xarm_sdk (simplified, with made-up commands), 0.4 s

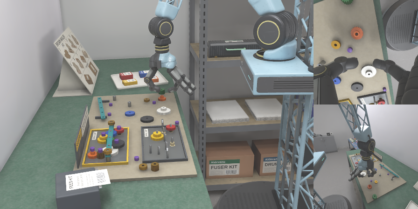R 505 -44 74, -2 1 -100, -98 20 3, 32, tips 0 -29 158, 30 123 158, 0 26 160, -30 122 159. Base. Camera 407 1512 639, 8 -92 -37, -100 -7 -3
arm.set_servo_cartesian([504.9, -43.7, 74.4, 178.6, 0.6, -101.3])
arm.set_gripper_position(178)
arm.move_thumb(0.0, -28.8, 157.7)
arm.move_index(30.3, 123.1, 158.5)
arm.move_middle(0.0, 26.4, 160.2)
arm.move_ring(-30.3, 122.1, 159.3)
base.move(0.0, 0.0, 0.0)

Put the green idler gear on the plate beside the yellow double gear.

arm.set_servo_cartesian([520.1, -150.6, 64.8, 178.9, 0.2, -108.0])
arm.move_thumb(0.0, -28.6, 157.7)
arm.move_index(30.3, 124.9, 157.0)
arm.move_middle(0.0, 26.5, 160.1)
arm.move_ring(-30.3, 125.7, 155.8)
base.move(0.1, 0.0, 0.0)
